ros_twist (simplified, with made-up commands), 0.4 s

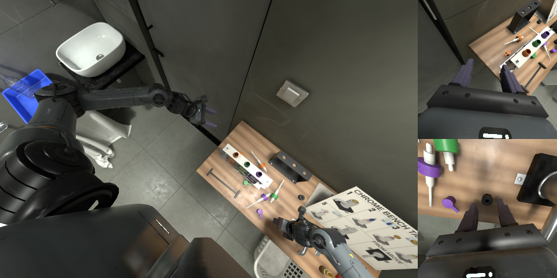R 320 -328 950, 0 0 -100, 33 -94 0, 44. L 469 240 1116, 47 -57 -67, -77 -64 0, 61. Base. Camera 200 34 1816, 24 21 -95, 66 -76 0

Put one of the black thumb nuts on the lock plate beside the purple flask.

right_twist: {linear: {x: 0.000, y: 0.000, z: -0.081}, angular: {x: -0.02, y: -0.02, z: 0.00}}
right_gripper: {position: 0.044}
left_twist: {linear: {x: 0.000, y: 0.000, z: 0.000}, angular: {x: 0.00, y: 0.00, z: 0.00}}
left_gripper: {position: 0.061}
cmd_vel: {linear: {x: 0.000, y: 0.000}, angular: {z: 0.000}}
